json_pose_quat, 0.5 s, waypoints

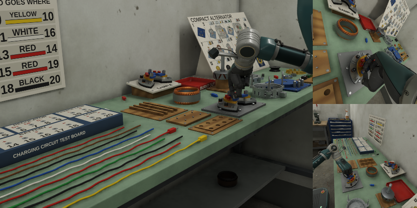R 465 -268 40, 0 0 -100, 68 -73 0, 2, tips 12 34 107, 19 57 109, 6 45 62, -10 42 56, -22 42 51. Base. Camera -178 815 368, 66 -71 -27, -74 -67 -4
{"arm": {"position": [0.465, -0.268, 0.040], "rotation": [0.000, -0.930, -0.367, 0.002], "gripper": 0.002, "thumb": [0.012, 0.034, 0.107], "index": [0.019, 0.057, 0.109], "middle": [0.006, 0.045, 0.062], "ring": [-0.010, 0.042, 0.056], "little": [-0.022, 0.042, 0.051]}, "base": [0.000, 0.000, 0.000]}

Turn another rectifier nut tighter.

{"arm": {"position": [0.464, -0.269, 0.039], "rotation": [-0.001, -0.920, -0.392, 0.004], "gripper": 0.001, "thumb": [0.012, 0.033, 0.107], "ring": [-0.010, 0.043, 0.055]}}
